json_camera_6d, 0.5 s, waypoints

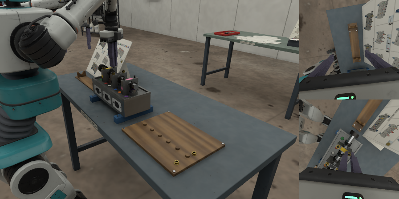R -182 -182 1127, -1 90 43, 45 -38 81, 12. L -413 -293 1276, -1 90 43, 80 -25 54, 128. Base. Camera 504, 1 -90 -43
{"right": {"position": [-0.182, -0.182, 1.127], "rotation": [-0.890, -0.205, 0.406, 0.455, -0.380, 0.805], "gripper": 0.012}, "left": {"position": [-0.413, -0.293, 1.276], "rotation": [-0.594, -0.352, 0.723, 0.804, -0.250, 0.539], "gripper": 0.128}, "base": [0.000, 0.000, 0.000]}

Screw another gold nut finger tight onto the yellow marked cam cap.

{"right": {"position": [-0.182, -0.182, 1.126], "rotation": [-0.786, -0.270, 0.557, 0.619, -0.327, 0.715], "gripper": 0.027}, "left": {"position": [-0.413, -0.293, 1.276], "rotation": [-0.594, -0.352, 0.723, 0.804, -0.249, 0.540], "gripper": 0.128}, "base": [0.000, 0.000, 0.000]}
